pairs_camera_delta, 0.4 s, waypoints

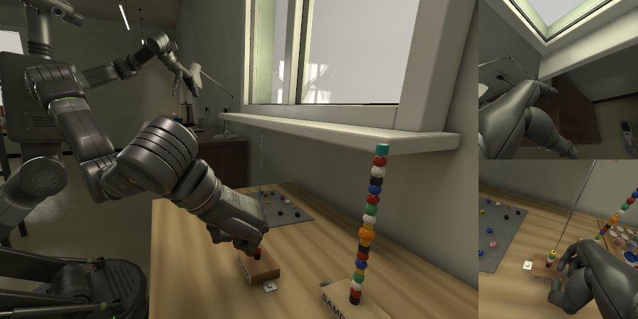R -2 149 384, -5 84 55, 99 -1 10, 7, tips 18 30 107, 19 60 108, 7 44 66, -10 41 59, -22 41 54. L -247 -301 976, -2 97 25, -74 15 -65, 96, tips 15 12 123, 21 -106 124, 4 -106 125, -13 -107 122, -28 -104 102. Camera 315, 2 -97 -25

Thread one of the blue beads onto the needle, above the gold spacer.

R: position x=-45 y=-3 z=+68 rotation rx=-0.7 ry=-0.3 rz=-0.2 grip=+11 thumb thumb_x=+0 thumb_y=-6 thumb_z=-1 index index_x=-2 index_y=+9 index_z=-1 middle middle_x=+0 middle_y=+0 middle_z=+7 ring ring_x=+0 ring_y=+0 ring_z=+4 little little_x=+0 little_y=+0 little_z=+3 | L: position x=-1 y=+0 z=+1 rotation rx=+0.0 ry=+0.0 rz=-0.1
